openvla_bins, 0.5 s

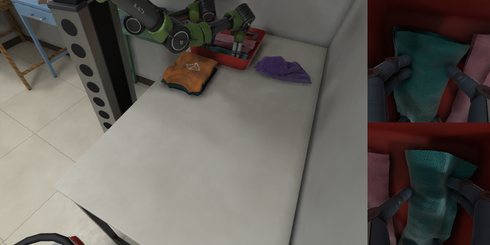R 271 -355 1133, 0 65 76, -27 73 -63, 60, tips 0 -37 145, 12 37 146, -12 43 146. L 139 -410 1179, 0 65 76, 46 -67 58, 56, tips 0 37 145, 12 -36 146, -12 -36 146. Base. Camera 659, 0 -65 -76

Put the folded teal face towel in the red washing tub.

128 129 130 128 128 128 82 128 138 126 128 121 127 128 121 128 128 129 129 128 128 128 114 128 128 128 128 128 128 128 128 128 128 128 128
